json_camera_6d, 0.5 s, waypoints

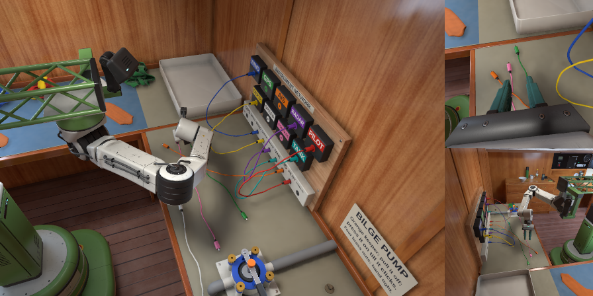R -165 -54 1362, -15 6 99, 95 -27 16, 33. Base. Camera 1865, 5 -70 -71
{"arm": {"position": [-0.165, -0.054, 1.362], "rotation": [-0.273, -0.962, 0.017, 0.951, -0.268, 0.155], "gripper": 0.033}, "base": [0.000, 0.000, 0.000]}

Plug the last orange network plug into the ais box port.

{"arm": {"position": [-0.234, -0.072, 1.388], "rotation": [-0.403, -0.902, -0.155, 0.791, -0.428, 0.438], "gripper": 0.033}, "base": [0.000, 0.000, 0.000]}
